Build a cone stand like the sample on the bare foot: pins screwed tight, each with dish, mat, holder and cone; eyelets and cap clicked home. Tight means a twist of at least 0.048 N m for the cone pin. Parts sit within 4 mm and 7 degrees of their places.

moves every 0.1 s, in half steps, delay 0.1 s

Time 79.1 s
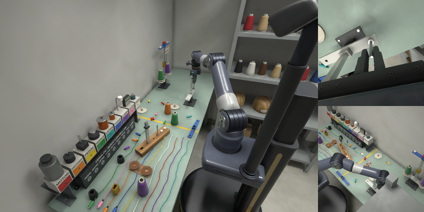C534 R569667582500600500545500589014e581591501

R501500498500462500500
hold
hold
R499498497
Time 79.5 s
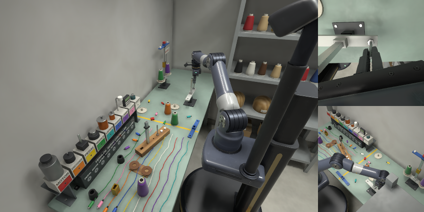C534 R569667582500600500513500599007e581591501

hold
R499498497500522500500
R499498497500560500500
R501500498500586500500
R501500498500596500500
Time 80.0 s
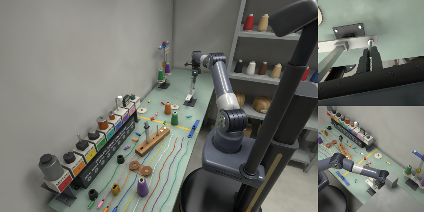C534 R569667582500600500542500591007e581591501

R501498498500594500500
R499498497503594499500
R499498497503574499500
R501498498500534500500
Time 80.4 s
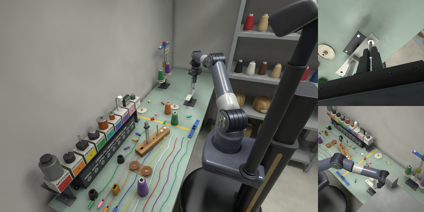C534 R569668582500600500587500549007e581591501

R501500498500508500500
hold
hold
R501498498500500500519
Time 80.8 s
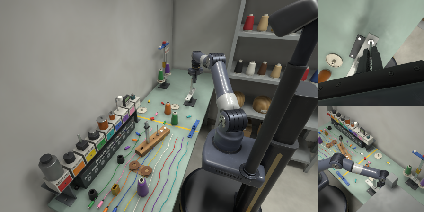C534 R569668582500600500594500535007e581591501

hold
hold
hold
hold
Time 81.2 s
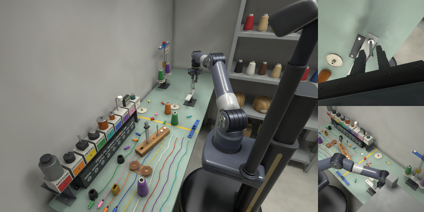C534 R569667582500600500594500535026e581591501

hold
R501508498500482500500
R501526498500448500500
R501540498500424500500
R498544499500416500500
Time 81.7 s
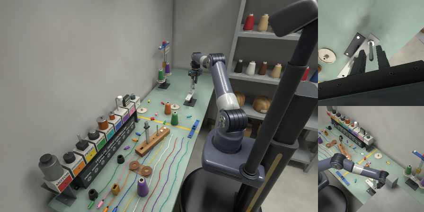C534 R569671582500600500582500558026e581592502

R499542497500418500500
R501544498500416500500
R501532498500436500500
R501514498500470500500
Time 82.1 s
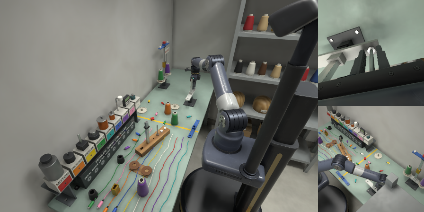C534 R569681582500600500534500594026e581595503

hold
R501498498500500500500
hold
R501498498500500500488
hold
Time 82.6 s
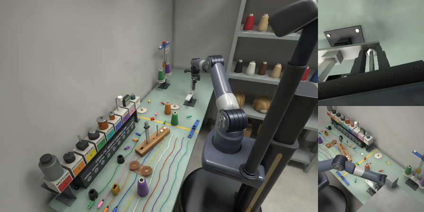C534 R569682582500600500527500596025e581595504

hold
hold
R499498497500518500500
R499498497500552500500
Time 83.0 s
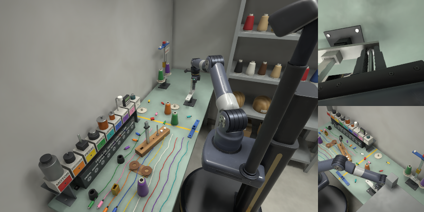C534 R569682583500600500528500596017e581595504

R499498497500576500500
R499498497502582501500
R499498497502582501500
R501498498500582500500
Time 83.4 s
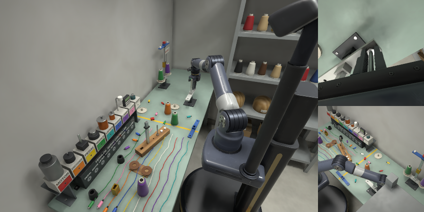C534 R569682583500600500574500567017e581595504

R501498498500564500500
R499498497500530500500
R499500497500510500500
hold
